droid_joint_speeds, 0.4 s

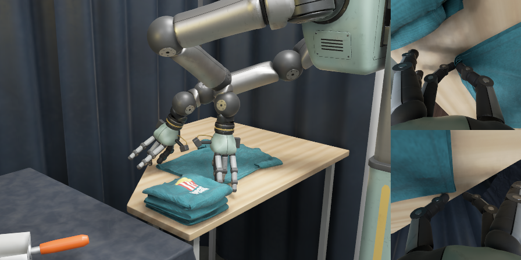R joints 44 -16 -58 38 -20 -51 -12, 633 171 777, 41 16 -90, -4 99 15, 26, tips 0 -23 145, 23 101 130, 0 21 147, -23 102 129. L joints 74 28 -119 109 -66 -27 -44, 369 160 781, 2 11 -99, 83 -56 -5, 0, tips 0 10 145, 23 -78 146, 0 -7 149, -23 -77 145. Torso joints 815. Base. Camera -479 1261 1353, 62 -73 -29, -76 -65 1

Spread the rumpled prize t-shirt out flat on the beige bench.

[0.09, -0.03, 0.07, 0.11, -0.25, -0.24, 0.53, 0.80, 0.000, 0.000, 0.000, 0.000, 0.000, 0.000, 0.000, 0.000, 0.000, 0.000, 0.000, 0.000, -0.05, 0.32, 0.11, 0.02, 0.24, 0.20, 0.05, 1.00, 0.000, 0.000, 0.000, 0.000, 0.000, 0.000, 0.000, 0.000, 0.000, 0.000, 0.000, 0.000, 0.001, 0.000, 0.000, 0.000]
